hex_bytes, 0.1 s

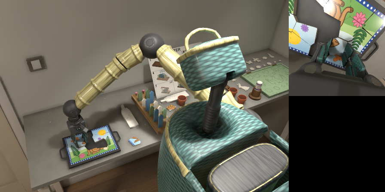R -349 1018 876, 1 100 0, -83 1 -55, 42. Base. Camera 1057, 0 63 78, 100 1 0

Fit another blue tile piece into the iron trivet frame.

80080D7FE800800800B5C800800800
